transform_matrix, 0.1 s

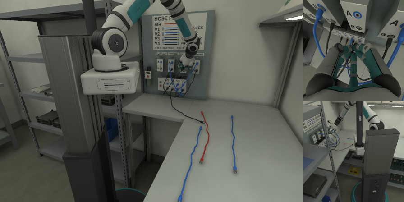R 481 534 286, -8 68 -73, 45 -63 -63, 10, tips 0 -13 147, 13 -4 147, 8 11 146, -7 11 147, -12 -5 147. Base. Camera 224 -713 530, 1 93 -37, 100 -2 -2
matrix: 0.889 0.450 -0.080 0.481 0.379 -0.629 0.679 0.534 0.255 -0.634 -0.730 0.286; gripper: 0.010; thumb: 0.000 -0.013 0.147; index: 0.013 -0.004 0.147; middle: 0.008 0.011 0.146; ring: -0.007 0.011 0.147; little: -0.012 -0.005 0.147
base: 0.000 0.000 0.000

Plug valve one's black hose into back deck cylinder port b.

matrix: 0.877 0.472 -0.090 0.483 0.396 -0.605 0.690 0.554 0.271 -0.641 -0.718 0.274; gripper: 0.007; thumb: 0.000 -0.012 0.147; index: 0.012 -0.004 0.147; middle: 0.007 0.010 0.147; ring: -0.009 -0.001 0.143; little: -0.007 0.005 0.143
